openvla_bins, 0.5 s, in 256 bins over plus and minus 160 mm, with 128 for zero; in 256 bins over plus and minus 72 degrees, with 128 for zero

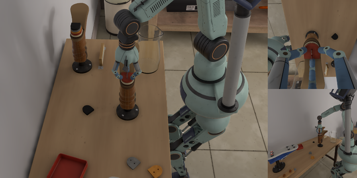R -29 -60 1243, -2 68 74, -84 -41 35, 36, tips 0 -26 146, 23 14 146, -22 13 146. Base. Camera 1144, 1 -67 -74

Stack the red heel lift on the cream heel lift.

127 128 128 128 128 128 106 128 113 130 142 136 131 113 137 131 128 128 128
